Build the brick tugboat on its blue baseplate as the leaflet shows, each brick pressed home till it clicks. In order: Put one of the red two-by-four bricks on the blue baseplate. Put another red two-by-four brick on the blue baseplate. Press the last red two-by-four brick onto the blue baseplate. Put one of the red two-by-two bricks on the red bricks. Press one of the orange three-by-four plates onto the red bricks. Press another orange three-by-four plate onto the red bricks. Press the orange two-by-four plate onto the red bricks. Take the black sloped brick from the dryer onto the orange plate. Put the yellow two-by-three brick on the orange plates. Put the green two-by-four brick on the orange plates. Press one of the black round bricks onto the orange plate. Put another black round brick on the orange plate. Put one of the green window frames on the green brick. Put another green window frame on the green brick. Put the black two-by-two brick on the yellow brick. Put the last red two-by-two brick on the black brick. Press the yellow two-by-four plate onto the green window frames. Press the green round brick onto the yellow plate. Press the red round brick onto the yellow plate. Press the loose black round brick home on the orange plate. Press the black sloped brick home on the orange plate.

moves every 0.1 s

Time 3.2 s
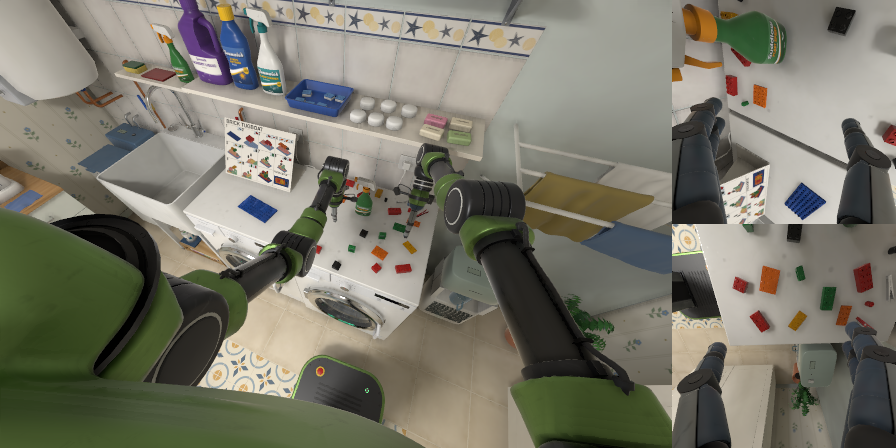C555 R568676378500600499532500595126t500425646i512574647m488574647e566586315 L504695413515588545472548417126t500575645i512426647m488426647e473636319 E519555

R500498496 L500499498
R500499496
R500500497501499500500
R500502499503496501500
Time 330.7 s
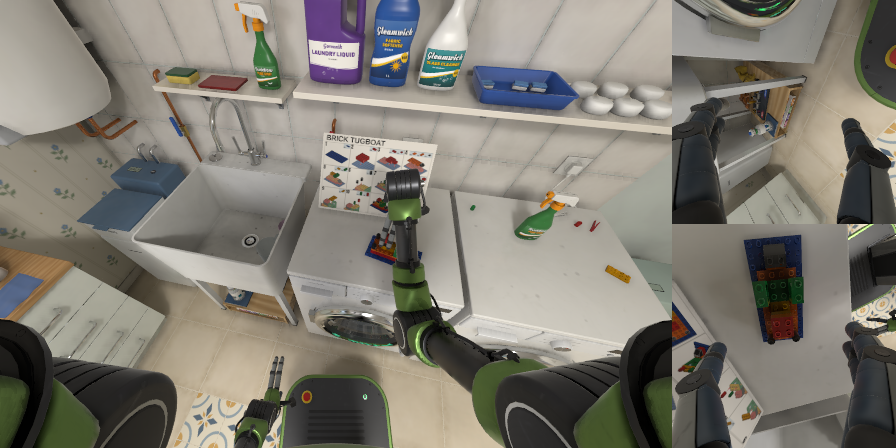C552 R546654366498600494459493409126t500425645i512574647m488574646e550651286 L446774273500570572500572430126t500575645i512426647m488426647e440650199 E500552

B497491515
B494480531
B492469548
B490461560
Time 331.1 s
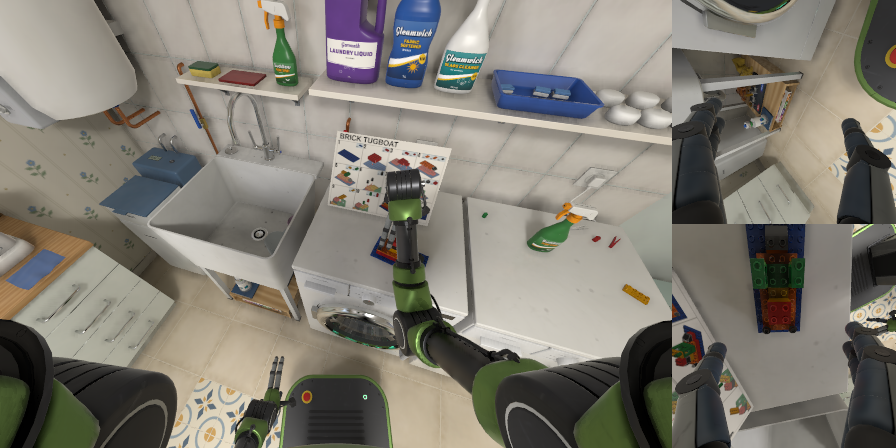C552 R547654365498600494459493409126t500425645i512574647m488574646e551651286 L447774273500570572500572430126t500575645i512426647m488426647e439650200 E500552

B489455569
B488453573
B488453573
B489457568
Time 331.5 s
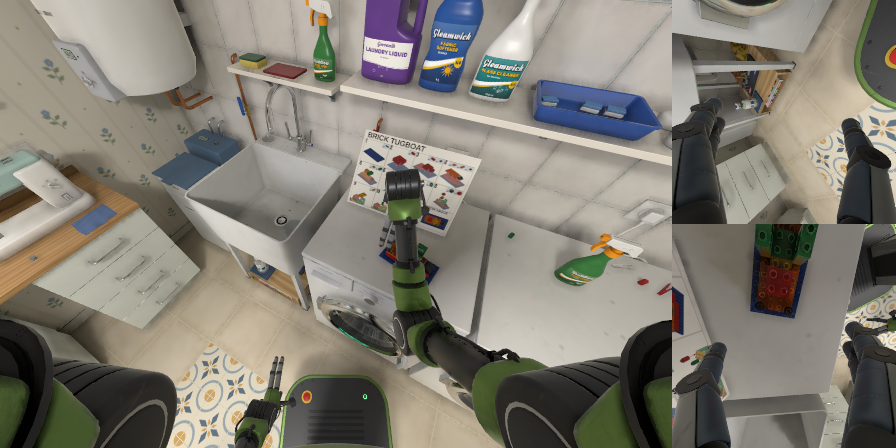C552 R546654366498600494459493409126t500425645i512574647m488574646e549651286 L445774274500569572500572431126t500575645i512426647m488426647e437650201 E500552

B490463559
B492471547
B495481531
B498491514
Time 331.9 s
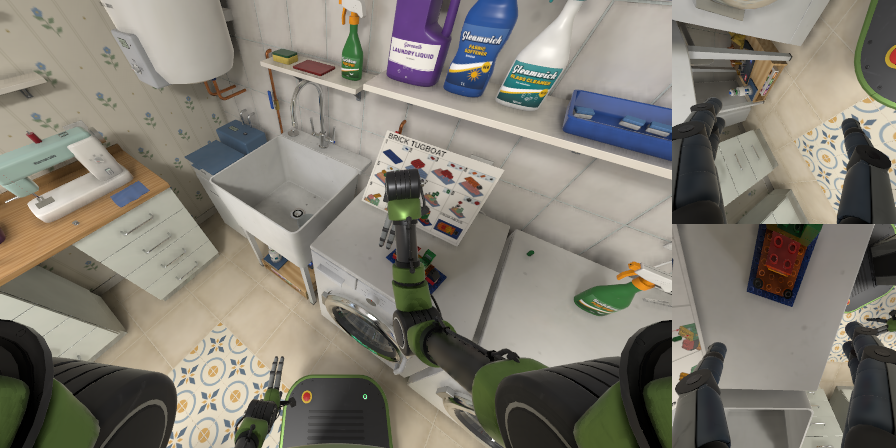C552 R545654366498600494459493409126t500425645i512574647m488574646e548651287 L445774274500569572500572431126t500575645i512426647m488426647e438650200 E500552

hold
hold
hold
hold
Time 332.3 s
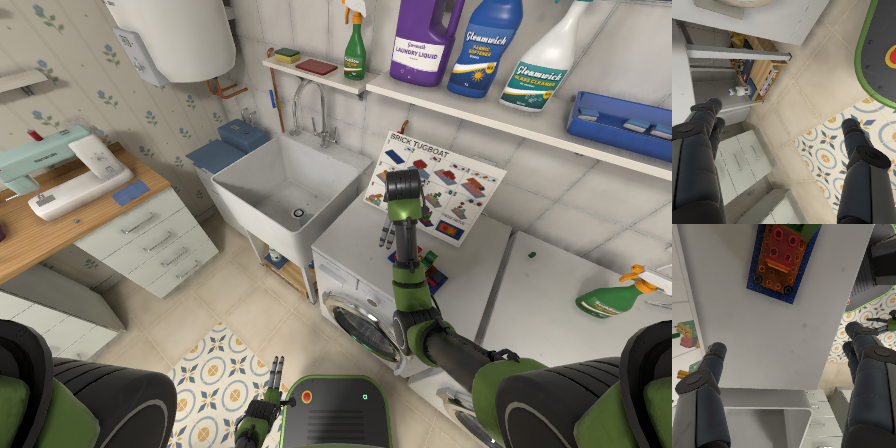C552 R546654366498600494459493409126t500425645i512574647m488574646e550651286 L446774273500570572500572430126t500575645i512426647m488426647e441650199 E500552

hold
hold
hold
hold
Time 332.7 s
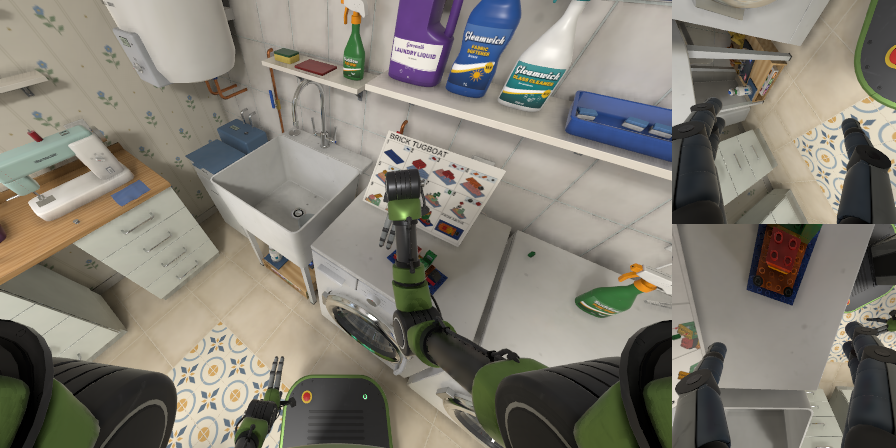C552 R546654366498600494459493409126t500425645i512574647m488574646e550651286 L446774273500570572500572430126t500575645i512426647m488426647e440650199 E500552

R511488492500502500500t500505500i500496500m500495500
R524478485501506500500t500512500i500488500m500488500
R542479474502518499500t500512500i500488500m500488500
R553489466504531499500t500511500i500489500m500489500
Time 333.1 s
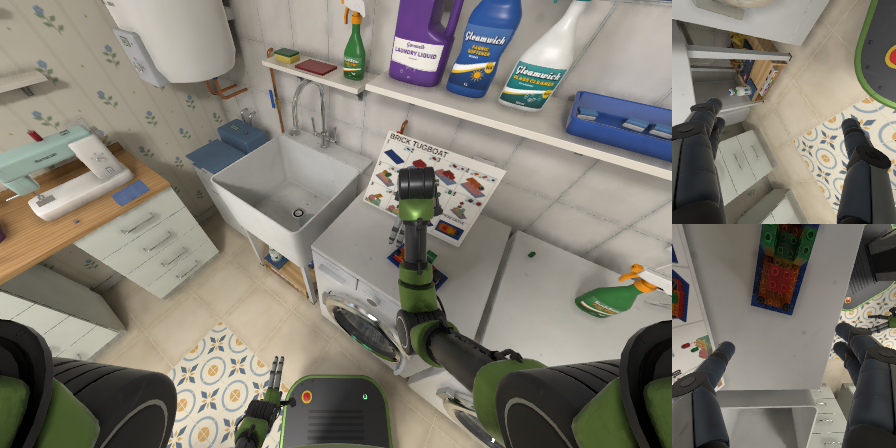C552 R553649362498600495453494412111t500435646i512563647m488563647e552651286 L446774273500570572500572430126t500575645i512426647m488426647e440650199 E500552

R560500461507542498500t500511500i500489500m500489500
R560504461511546497500t500512500i500489500m500488500
R558506462513548495500t500511500i500489500m500489500
R556507463514548493500t500511498i500489498m500489498
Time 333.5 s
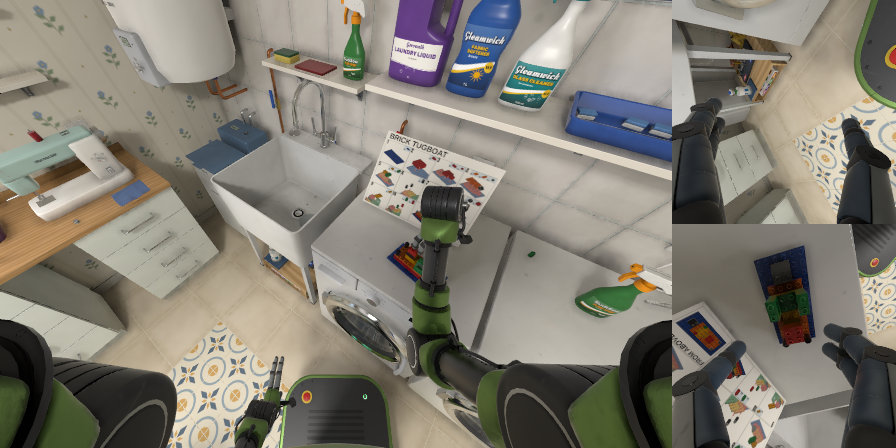C552 R575650348501600509412505452083t500450646i512550647m488549647e556656276 L446774274500570572500572430126t500575645i512426647m488426647e440650199 E500552

R554507464514548492500t500511493i500489494m500488493
R553507465515547491500t500512489i500488489m500488489
R553507465516546491500t500513486i500487486m500487486
R553507465517546490500t500512490i500489489m500489490
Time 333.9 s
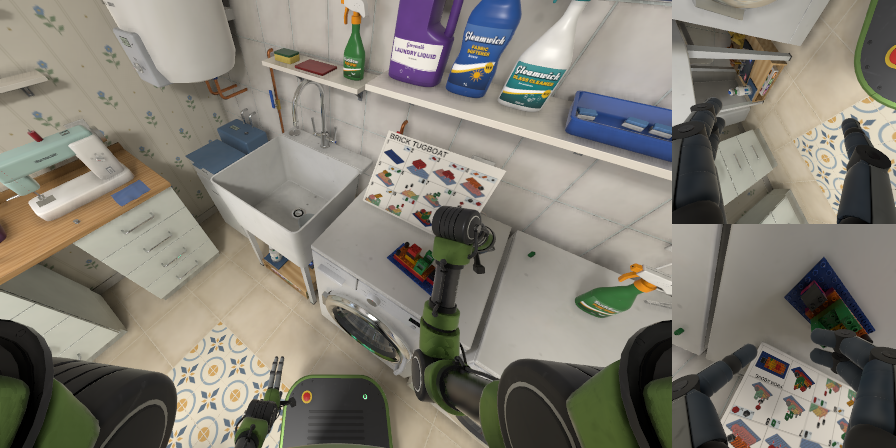C552 R593652337519596522402518507050t500465633i512533634m488532634e558659264 L446774274500570572500572430126t500575645i512426647m488426647e440650199 E500552

R554507465519545489500t500511494i500489494m500490494
R554507465521544488500t500500499i500501500m500501500
R554508465524543489500t500509495i500493497m500493497
R552508466527541490500t500503499i500498499m500498499
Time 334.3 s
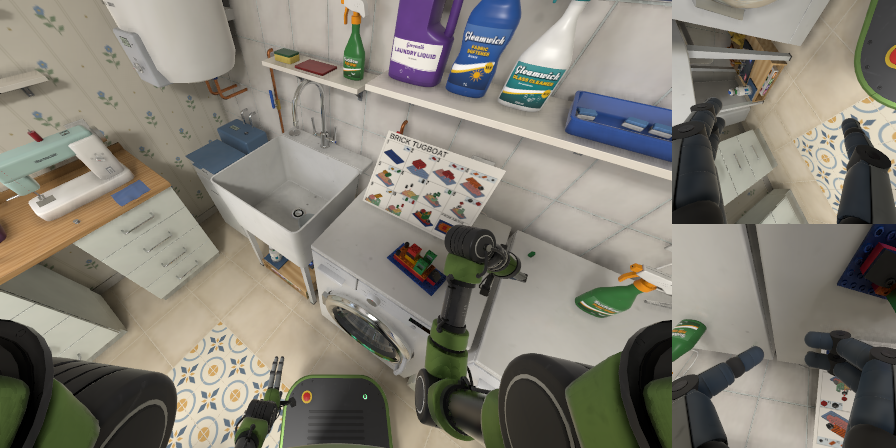C552 R612654326543585529421519559036t500474628i512526630m488526630e558661254 L446774274500570572500572430126t500575645i512426647m488426647e440650199 E500552

R549507468530539493500t500511496i500491497m500492497
R544506470533536496500t500500502i500498501m500499501
R539505474536533501500t500504499i500496499m500496499
R533505477538531504500t500497502i500501501m500501501
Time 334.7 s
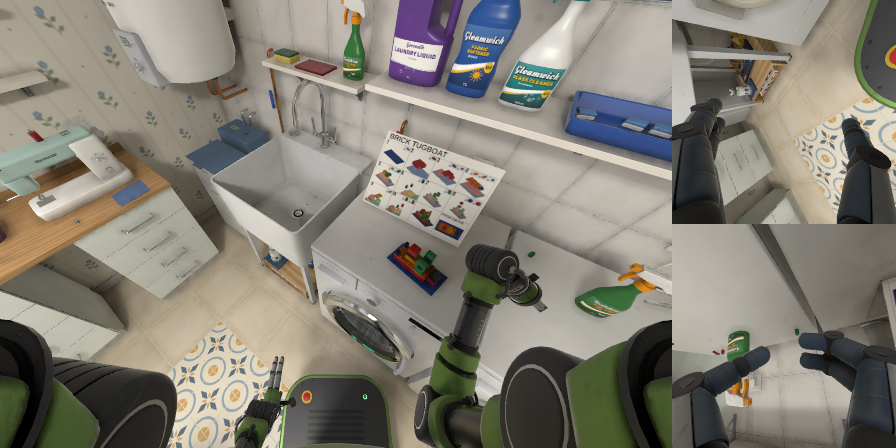C552 R628656316560571538453491588027t500478628i512522630m488522630e557662245 L446774274500569572500572431126t500575645i512426647m488426647e440650199 E500552

R528504481539529508500
R524504483540528510500
R521503486540527513500
R518502487539526515500
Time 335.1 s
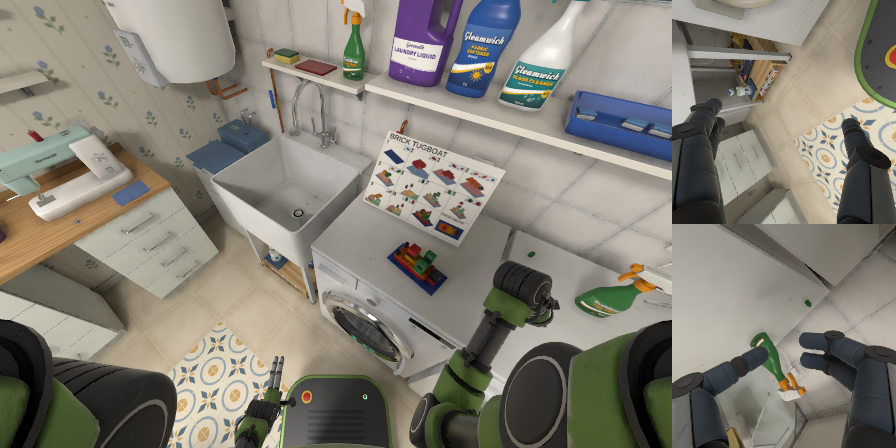C552 R636657311566558548487446583030t500476629i512523630m488523630e554662241 L446774274500569572500572431126t500575645i512426647m488426647e440650199 E500552

R516502488539526517500
R515502489538526518500
R515502490537526520500
R514501491536526521500
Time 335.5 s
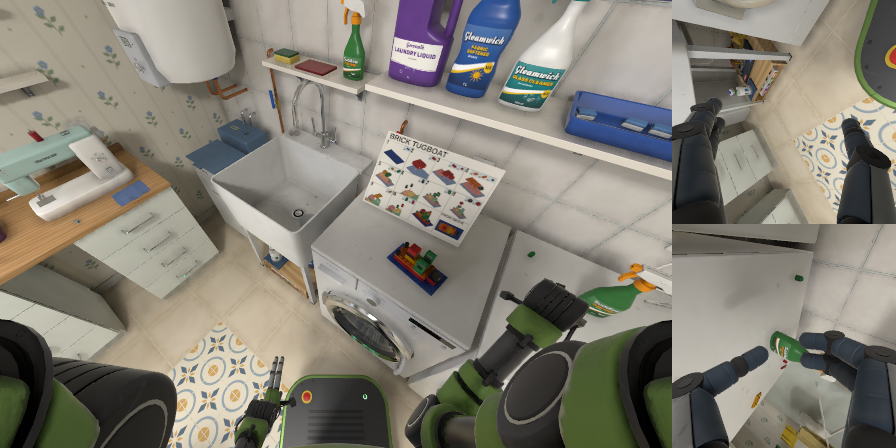C552 R641658308570550551523417550030t500476629i512523630m488523630e552661240 L446774274500569572500572431126t500575645i512426647m488426647e440650199 E500552

R514501491535526523500
R514501491534526525500
R515501491532526527500
R516501491530527528500
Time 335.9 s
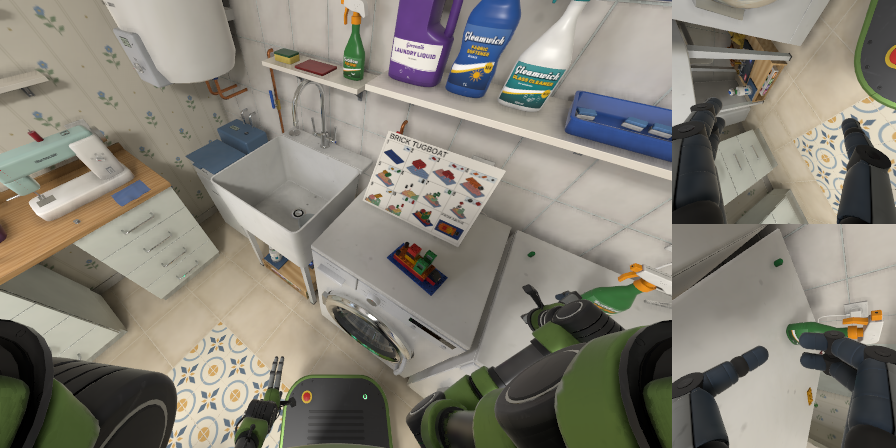C552 R647659305571551549557418503030t500476629i512523630m488523630e553662242 L446774274500569572500572431126t500575645i512426647m488426647e440650199 E500552

R517501490528528530500
R519501489527528531500
R521501487524529532500
R524501486522529533500
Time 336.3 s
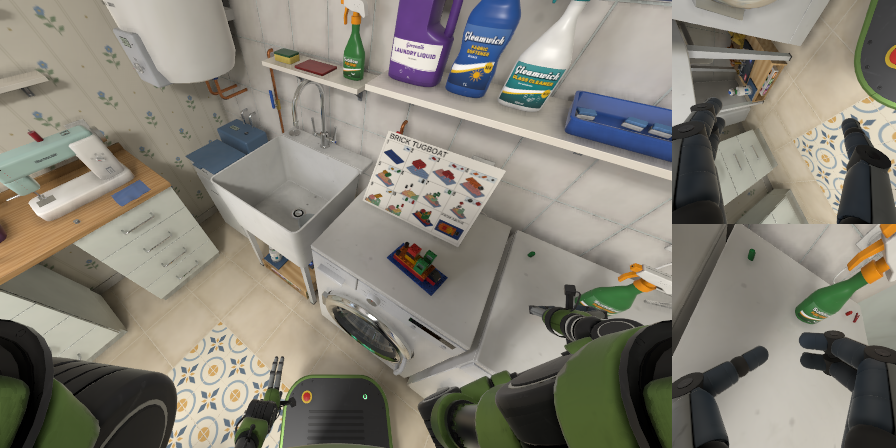C552 R653659301566562543575449459030t500476629i512523630m488523630e560662245 L446774274500569572500572431126t500575645i512426647m488426647e440650199 E500552

R528501484518530534500
R532502482515531535500
R537502479510533535500
R541502477506534535500
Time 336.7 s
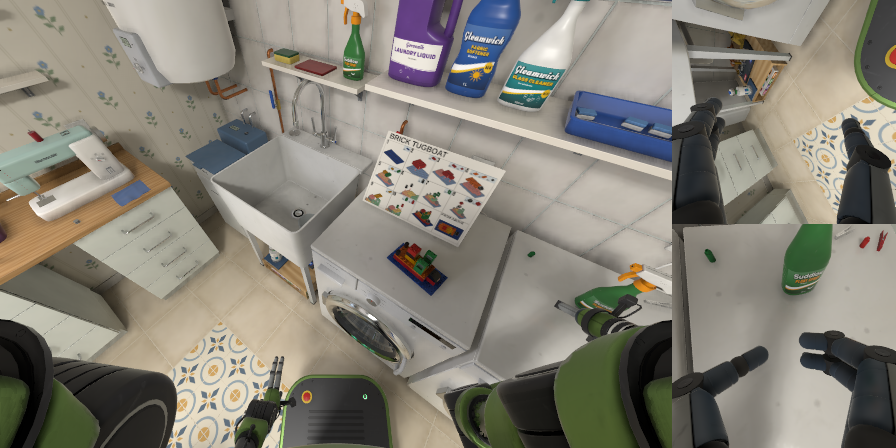C552 R664661294550580533566489426030t500476629i512523630m488523630e574660247 L445774274500569572500572431126t500575645i512426647m488426647e440650199 E500552

R546503474501535535500
R550503472497535534500
R553504470493536533500
R554504470490536532500
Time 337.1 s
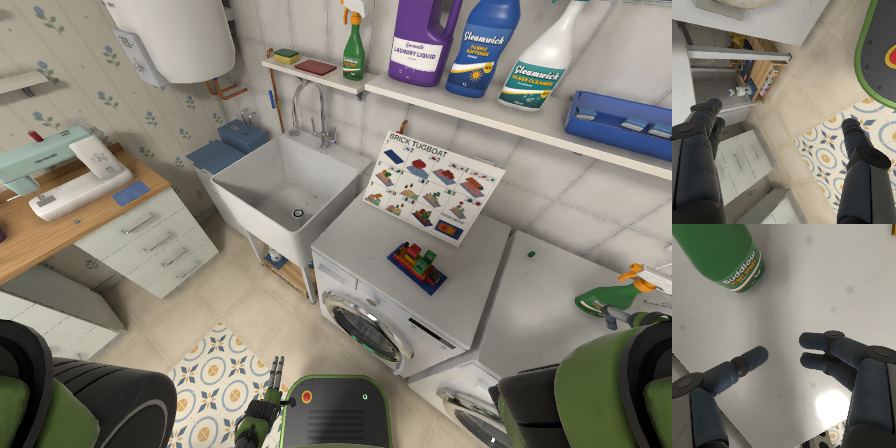C552 R681663285524596514531506405030t500476629i512523630m488523630e595653249 L445774274500569572500572431126t500575645i512426647m488426647e440650199 E500552

R553504470489537528500
R551503471490539523500
R548503471494543514500
R546504471497546506500
